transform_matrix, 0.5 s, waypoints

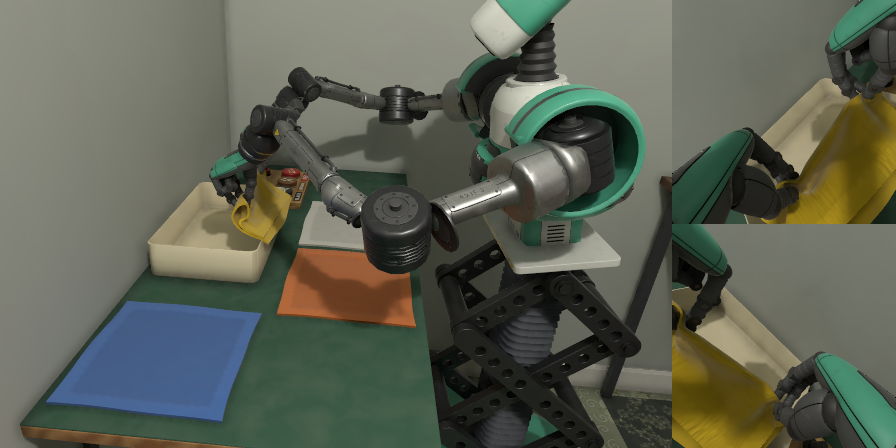R 591 -173 146, 0 -1 -100, 99 11 0, 0, tips 16 43 122, 23 59 126, 5 57 124, -10 43 56, -22 42 51. L 602 -7 136, -5 -13 -99, -93 37 0, 0, tips 15 -34 125, 25 -48 125, 8 -50 125, -10 -43 56, -22 -42 51. Base. Camera 397 945 557, 1 -90 -44, -100 -3 4
right matrix: -0.108 0.994 0.004 0.591 0.994 0.108 -0.012 -0.173 -0.012 0.002 -1.000 0.146; gripper: 0.000; thumb: 0.016 0.043 0.122; index: 0.023 0.059 0.126; middle: 0.005 0.057 0.124; ring: -0.010 0.043 0.056; little: -0.022 0.042 0.051
left matrix: -0.366 -0.929 -0.050 0.602 -0.919 0.370 -0.133 -0.007 0.142 -0.003 -0.990 0.136; gripper: 0.000; thumb: 0.015 -0.034 0.125; index: 0.025 -0.048 0.125; middle: 0.008 -0.050 0.125; ring: -0.010 -0.043 0.056; little: -0.022 -0.042 0.051
base: 0.000 0.000 0.000

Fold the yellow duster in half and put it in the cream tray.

right matrix: -0.109 0.994 0.005 0.621 0.994 0.109 -0.020 -0.174 -0.020 0.003 -1.000 0.124; thumb: 0.019 0.070 0.108; index: 0.020 0.042 0.118; middle: 0.006 0.043 0.117; little: -0.021 0.041 0.051
left matrix: -0.366 -0.929 -0.047 0.629 -0.920 0.369 -0.134 -0.008 0.142 -0.006 -0.990 0.114; thumb: 0.017 -0.056 0.117; index: 0.021 -0.039 0.122; middle: 0.005 -0.041 0.120; ring: -0.010 -0.044 0.055
